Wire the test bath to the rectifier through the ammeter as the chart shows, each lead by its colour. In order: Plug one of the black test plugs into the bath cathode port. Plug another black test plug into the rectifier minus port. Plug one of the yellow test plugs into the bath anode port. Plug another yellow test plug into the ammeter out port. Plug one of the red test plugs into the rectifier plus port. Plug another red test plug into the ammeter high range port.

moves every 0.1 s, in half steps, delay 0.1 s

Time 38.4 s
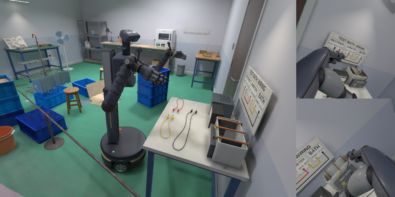C527 R524574473592536518520497402096t515488623i521606624m504606625r487607622l472604602e439628471 L571570609483526405407528524096t515512623i521394624m504394625r487393622l472396602e521633687

hold
R500496500 L500496500
R500484500e500486500 L500486500e500486500
R500470500e499470502 L500470500e498470499
R499458502e500458500 L499458502e500458500
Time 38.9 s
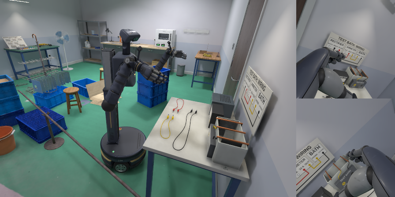C527 R524570473592536518520497402096t515488623i521606624m504606625r487607622l472604602e439625471 L571566609483526405407527524096t515512623i521394624m504394625r487393622l472396602e521629687

R497450501e503450495 L499450502e504452501
R500450500e504452493 L500450500e504452501
R500456500e504458498 L500456500e502458501
R500462500e500462500 L500460500e500462500
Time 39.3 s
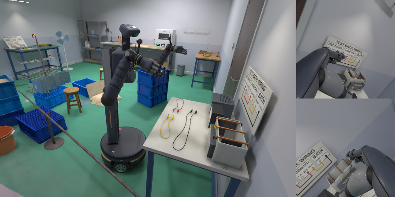C527 R524559473592536518520497402096t515488623i521606624m504606625r487607622l472604602e440614470 L571556609483527405407527524096t515512623i521394624m504394625r487393622l472396602e522619687

R500462500e500462500 L500462500e500462500
R500462500e500462500 L500462500e500462500
R500462500e499464502 L500464500e498464499
R500460500e499462502 L500460500e498462499
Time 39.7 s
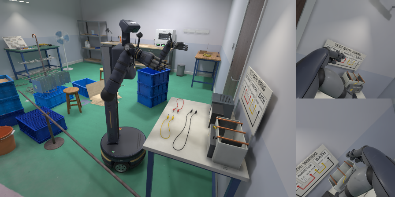C527 R524551473592536518520497402096t515488623i521606624m504606625r487607622l472604602e440606470 L571547609483527405407527524096t515512623i521394624m504394625r487393622l472396602e522610687

R499460502e499460502 L497458501e500458500
R499462502e496462502 L497462501e499462502
R500472500e493470507 L500472500e494470501
R500486500e494486508 L502486501e494482501
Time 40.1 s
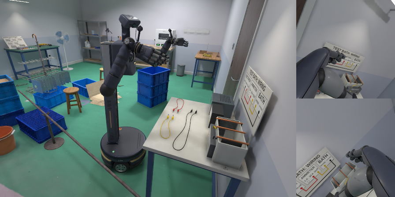C527 R524543473592536518520497402096t515488623i521606624m504606625r487607622l472604602e439598471 L571539609483527405407528524096t515512623i521394624m504394625r487393622l472396602e521602687

hold
hold
hold
hold
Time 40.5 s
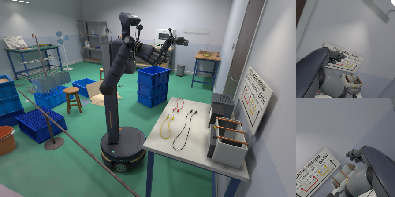C527 R524543473592536518520497402096t515488623i521606624m504606625r487607622l472604602e439597471 L571539609483527405407528524096t515512623i521394624m504394625r487393622l472396602e521602687

hold
B506500504
B519500514
B534501526
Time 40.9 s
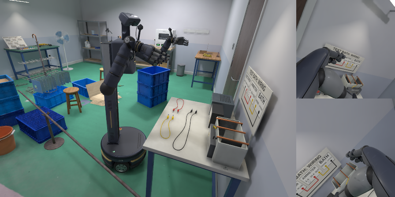C527 R527542474592535519522497402096t515488623i521606624m504606625r487607622l472604602e445597471 L572538611485527405407528522096t515512623i521394624m504394625r487393622l472396602e523602689

B545501535
R520502506 B551502538
L507502504 B550502537
B541501531
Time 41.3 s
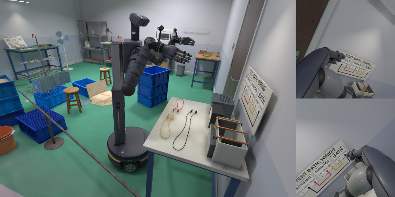C527 R565543486588536530533497406096t515488623i521606624m504606625r487607622l472604602e480597474 L595540628496526404404527512096t515512623i521394624m504394625r487393622l472396602e533601698

B527501519
B512500509
R484498494 L486494493
R487498494
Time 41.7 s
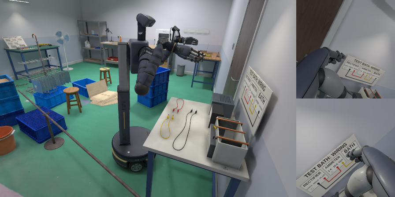C527 R576543491587536533536497407096t515488623i521606624m504606625r487607622l472604602e492597475 L600539633499526404404527508096t515512623i521394624m504394625r487393622l472396602e537601702

hold
hold
hold
hold
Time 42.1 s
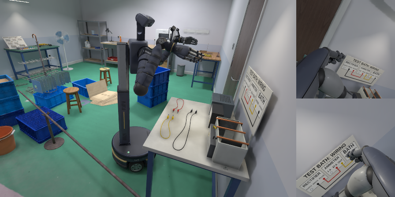C527 R575543491588536533536497407096t515488623i521606624m504606625r487607622l472604602e492597475 L600539633499526404404527508096t515512623i521394624m504394625r487393622l472396602e537602702

hold
hold
hold
hold
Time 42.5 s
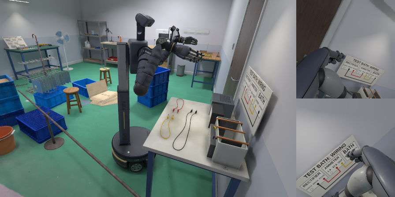C527 R575543491588535533536497407096t515488623i521606624m504606625r487607622l472604602e492597475 L599539633499527404404528508096t515512623i521394624m504394625r487393622l472396602e537602702

Ri499500500m500493500r500499500
Ri497500500m500467494r500480501l501492504
Ri495500500m501444473r501448487l503463506
Ri495500500m502448457r502437457l507439486
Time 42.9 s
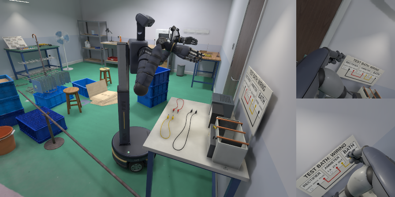C527 R575543491588535533536497407086t515488623i518605624m505573618r488583622l473592608e492597475 L599539633499527404404528508096t515512623i521394624m504394625r487393622l472396602e537601702

Rm501471460r502457447l507445457
Rr502485460l504473453
Rm501497491r501498486l501496471
Rm501500494r500500498l500500493
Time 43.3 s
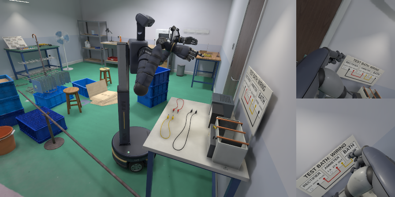C527 R575543491588536533536497407072t515488623i515605624m506543578r490540569l478539563e492597475 L599539633499527404404527508096t515512623i521394624m504394625r487393622l472396602e537601702

Rr500500497l500500497
Rl500500498
R503506502499500502500t500505502i500490502
R513528506498498506500t500512501i500483498
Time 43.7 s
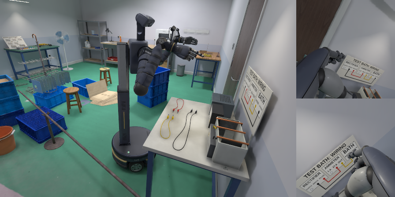C527 R575543491587536533536497407070t515488623i515603624m507544574r490540567l479539560e492597475 L599539633499527404404528508096t515512623i521394624m504394625r487393622l472396602e537601702

R524552514497494512500t500511501i500484497
R534576520492492519500t500511499i500487489
R539590524491490521500t500509495i501488485
R539596528490490522500t500512488i501489487e472502506
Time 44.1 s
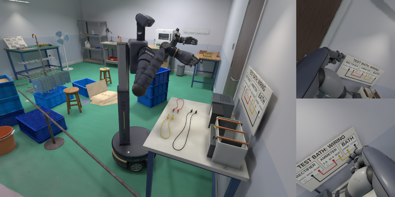C527 R582559495580548536542498409044t515504623i515581615m507544574r490540566l479539560e488600477 L599539633499527404404528508096t515512623i521394624m504394625r487393622l472396602e537601702

R538596530490490522500t500512484i501490493e477492499
R536598533490488522500t501510487i501491498e486490496
R534598535488486521500t501511493i501495500e493488493
R532596535488484518500t501510497i501495500e497484493
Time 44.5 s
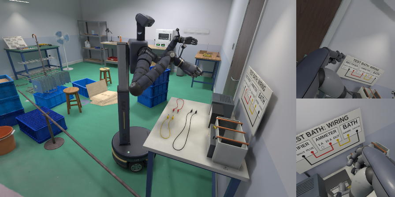C527 R589582502567564538550498414024t516518607i517569608m507544574r490540566l479539560e484598477 L599539633499527404404528508096t515512623i521394624m504394625r487393622l472396602e537602702

R529596539488482518500t501511499i501496500
R526596544487482520500t500499499i500498499r500500499
R523594544487480520500t500498500i500498500
R521594548486478517500t500501500e532466481
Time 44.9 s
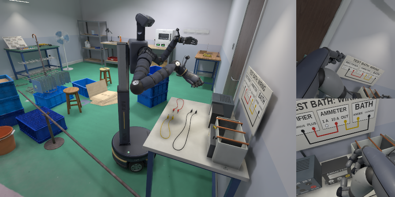C527 R595604512551576539563498422017t517523606i517566607m507544574r490540566l479539560e487594474 L599539633499527404404528508096t515512623i521394624m504394625r487393622l472396602e537601702

R520594549487478516500t500503500e543458478
R518594553487476516500t500504500
R514590555486476514500t500501499i500498499
R511582553485476512500t501504498i501495498m500500498r500501498l500501498
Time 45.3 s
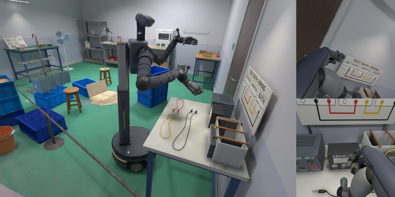C527 R598625523535585539576499435013t517527606i518565608m507544574r490540566l479539560e500584470 L599539633499527404404528508096t515512623i521394624m504394625r487393622l472396602e537602702

R506574545488478511500t500501500i500499500m499500500r500501500l500501500e559488501
R505574544488478511500t500503499i500497499m500500499r500500499l500500499e538544518
R505584551489474509500t500500501i499503501m500500501r500500501l500500501
R502596547490476508500
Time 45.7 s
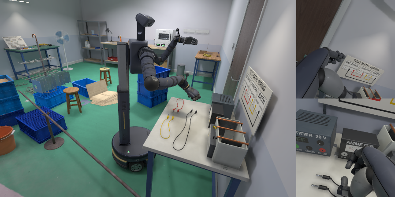C527 R599643534521591535586499450009t517530605i518563607m506544573r490540565l478539559e509591473 L599539633499527404404528508096t515512623i521394624m504394625r487393622l472396602e537602702

R501604534491484506500r500500501
R501596520495490504500
R499578509
R499552502
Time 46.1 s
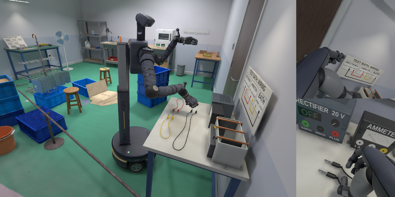C527 R599664539515593532591500458011t517529606i517565607m506544574r490540566l478540559e509605481 L599539633499527404404527508096t515512623i521394624m504394625r487393622l472396602e537601702

R498522499
R498504499
hold
hold
R510516514e510516514
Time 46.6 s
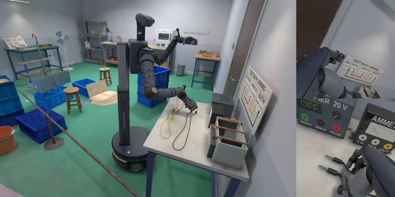C527 R598667539515593533591500457011t517529606i517565607m506544574r490540566l478540559e508607482 L599539633499527404404528508096t515512623i521394624m504394625r487393622l472396602e537601702

R517534528
R516540527
R509536518498500499500
R504532508
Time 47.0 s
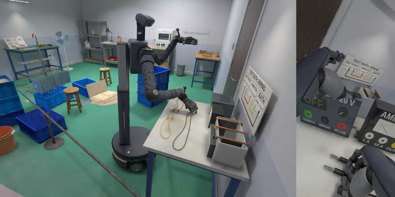C527 R601674543515593532590500457011t517529606i517565607m506544574r490540566l478540559e510614488 L599539633499527404404527508096t515512623i521394624m504394625r487393622l472396602e537601702

R501526503
R500516500
R500506500
hold
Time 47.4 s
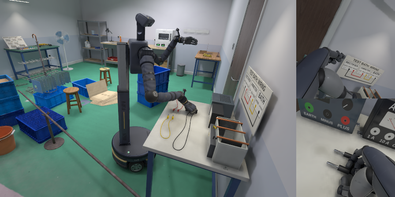C527 R602679544515593532590500457011t517529606i517565607m506544574r490540566l478540559e510616490 L599539633499527404404528508096t515512623i521394624m504394625r487393622l472396602e537601702

hold
hold
R500502500
R500506500
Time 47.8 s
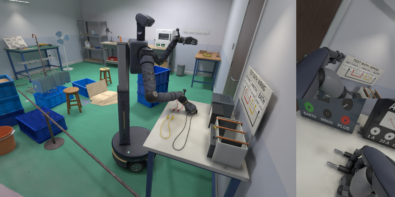C527 R602679544515593532590500457011t517529606i517565607m506544574r490540566l478540559e510616490 L599539633499527404404528508096t515512623i521394624m504394625r487393622l472396602e537601702

Rt500500501
hold
hold
R500504500t500504501i501495501
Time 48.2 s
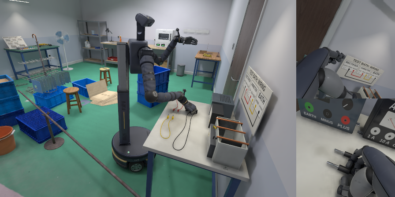C527 R602679544516593532590500457011t518529606i517565607m506544574r490540566l478540559e510617490 L599539633499527404404528508096t515512623i521394624m504394625r487393622l472396602e537601702

R500502500500502500500i501495500
hold
R500500500t499503500i500495500
Ri500495500
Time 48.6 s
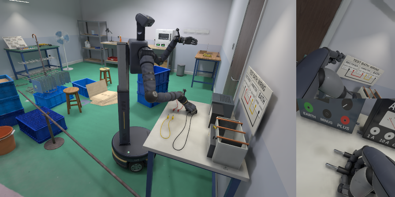C527 R602678544516593532590500457005t518533606i518561608m506544574r490540566l478540559e510617490 L599539633499527404404528508096t515512623i521394624m504394625r487393622l472396602e537601702

R500496500t500501500i499500500
R499478497t500500499i500498498
R498456492500502500500t501503497i501495496m500500497r500500497l501500498
R493438474501510503500t501506496i502493496e502464468
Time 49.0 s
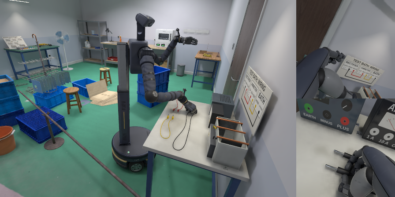C527 R602675544516593532590500456004t517533607i518559608m506544574r490540566l478540559e510615488 L599539633499527404404527508096t515512623i521394624m504394625r487393622l472396602e537601702

R488432456502518504500i501494497m500500497r500500497l501500497e498452460
R485444435504526505500t500507497i501493498m500500497r500500497
R482464419506532506500m500500497r500500497l501500498
R479480412507534504500m500500497r500500497l500500498
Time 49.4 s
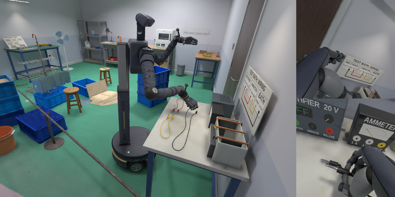C527 R599662532518593531582503443002t518534606i518558607m507544570r490540562l479540556e507604479 L599539633499526404404528508096t515512623i521394624m504394625r487393622l472396602e537601702

R479490412507534504500t501507497m500500497r500500497l500500498
R479496412506536506500e477454473
R479498412506536506500i501493496m500500497r500501497l500501498e479458477
R481500413506534506500
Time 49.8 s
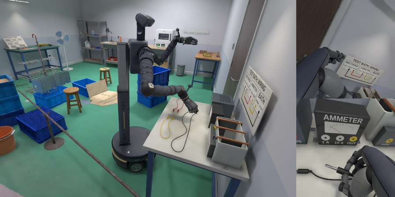C527 R595660512523592530563510423002t518534606i518557608m507544566r490540559l479540554e501594473 L599539633499526404404528508096t515512623i521394624m504394625r487393622l472396602e537602702

R479502412508534506500
R478502411507536504500m500501498r499501499l500501498
R479502412507536504500
R479502412507536504500e474494500
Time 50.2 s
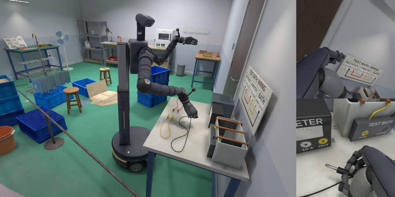C527 R591660493528592529540516410002t518534606i518557608m507545564r490541557l478541552e494590472 L599539633499527404404528508096t515512623i521394624m504394625r487393622l472396602e537602702

R479502412506536502500r500501499e476496501
R479500412506534502500e476502503
R478502414508534503500e481504504
R478502414509536501500e485504504
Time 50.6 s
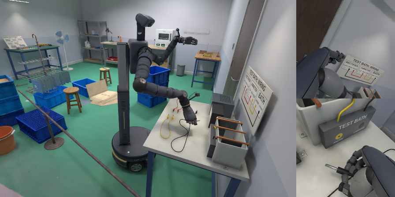C527 R586661473533590526515523404002t518534606i518557608m507545563r490542556l478541551e489590472 L599539633499527404404528508096t515512623i521394624m504394625r487393622l472396602e537601702

R479502412507536500500e489506505
R479504412507534500500e496506502
R482506411507534500500e504506501
R486516412507534500500e516508501
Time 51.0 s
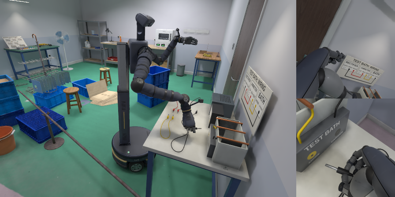C527 R582661453540589523489529405002t518534606i518557608m507545563r490542556l478541551e488592473 L599539633499527404404528508096t515512623i521394624m504394625r487393622l472396602e537602702

R494526415507534500500e531510501
R499532432504526501500e535510502
R502530453503518499500e529510503
R501518477
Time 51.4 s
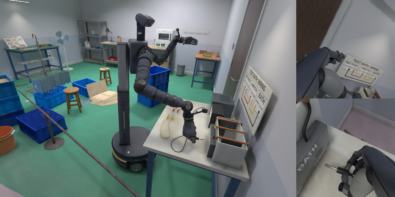C527 R581667436544588518469534411002t518534606i518557608m507545563r490542556l478541551e494594473 L599539633499527404404527508096t515512623i521394624m504394625r487393622l472396602e537601702

hold
R500498500
hold
hold
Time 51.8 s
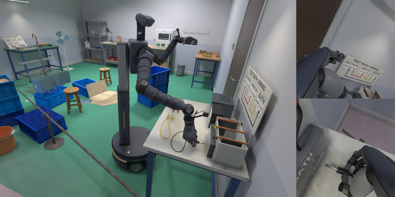C527 R581669435545588517467534412002t518534606i518557608m507545563r490542556l478541551e495594473 L599539633499527404404528508096t515512623i521394624m504394625r487393622l472396602e537601702

R508500498499502502500
R516500494501504503500
R519500493
R517498492
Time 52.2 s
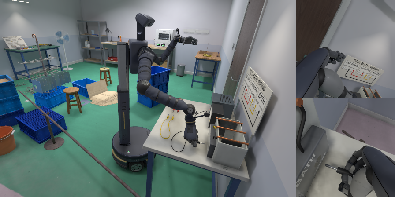C527 R584669434544588517465534413002t518534606i518557608m507545563r490542556l478541551e499594474 L599539633499527404404528508096t515512623i521394624m504394625r487393622l472396602e537601702

R514498493
R516500494
R516500494
R516498494
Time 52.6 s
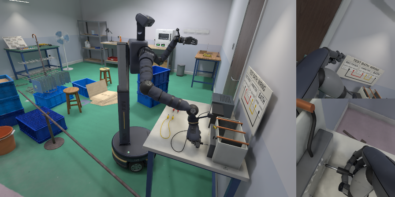C527 R587669432544588517465534413002t518534606i518557608m507545563r490542556l478541551e503595474 L599539633499527404404528508096t515512623i521394624m504394625r487393622l472396602e537601702

hold
hold
hold
R500500500
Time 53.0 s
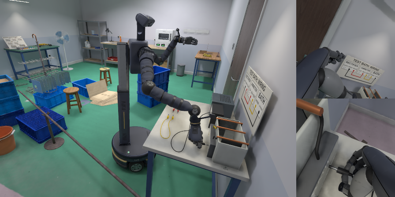C527 R589669432544588517465534413002t518534606i518557607m507545563r490542556l478541551e504595474 L599539633499527404404528508096t515512623i521394624m504394625r487393622l472396602e537601702

hold
Rt501510495i502491495
R503500499t502517490i503485490m500500501r500500501l500500501
R508500498t503523486i505480486
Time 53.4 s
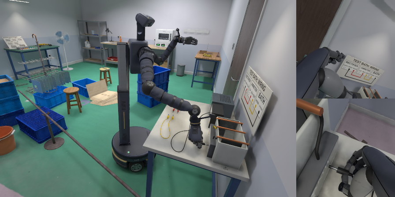C527 R589669431544588516465534413002t518535606i519557607m507545563r490542556l478541551e504595474 L599539633499527404404528508096t515512623i521394624m504394625r487393622l472396602e537601702

R515498496i504479485r500501500
R519498493m500500499
R523498491i505478485l501500499
R524498492
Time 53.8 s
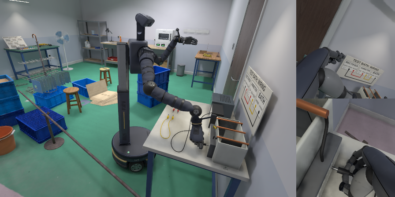C527 R591669430544588517464534413001t516535605i519557607m507545563r490543556l478541552e508596475 L599539633499526404404528508096t515512623i521394624m504394625r487393622l472396602e537601702

R527496492
R532498488
R538498487
R540498486 L509504497
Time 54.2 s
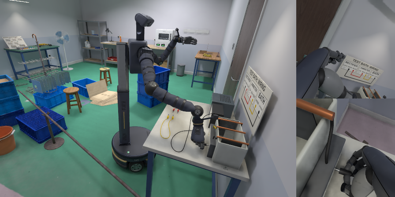C527 R593669430543589516464534413000t512536605i519557607m507545563r490543556l479541551e511598476 L598539634499526404404528508096t515512623i521394624m504394625r487393622l472396602e537601702

hold
R531498489
hold
R509498497 L502500497
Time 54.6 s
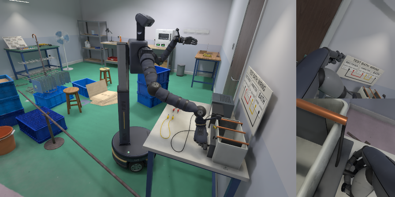C527 R597669429544588516464534413000t513536605i518557608m507545563r490543556l479541551e514598477 L599539633499527404404528508096t515512623i521394624m504394625r487393622l472396602e537602702

hold
hold
R508500498500500500500 L506502499
R503500499
R499500502
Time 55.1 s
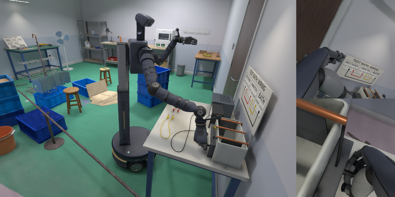C527 R596669429544588516464534413000t513536605i518557608m507545563r490543556l479541551e514598477 L599539633499526404404528508096t515512623i521394624m504394625r487393622l472396602e537601702

R496500502
hold
R497500501t505519489i504481487r500500499l500501500 L500500500
Rt504515492i503484490
